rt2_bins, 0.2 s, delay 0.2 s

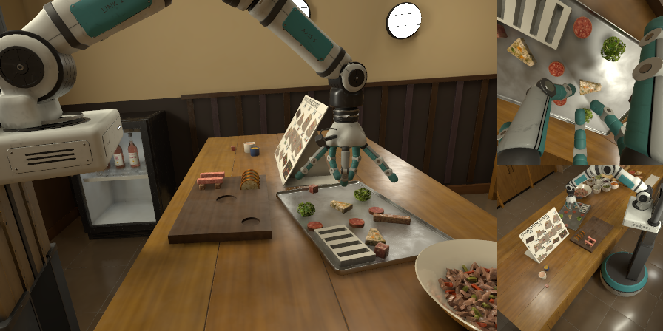R 705 -12 110, 0 0 -100, 51 86 0, 33, tips 0 -25 147, 113 -37 129, 15 20 146, -14 20 147, -113 -37 129. Base. Camera 276 -684 402, 24 92 -30, 96 -27 -7

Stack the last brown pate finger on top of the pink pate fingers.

0 150 107 124 129 129 123 199 128 128 128 128 128 128 129 129 128 128 128 128 128 128 128 128 128 128
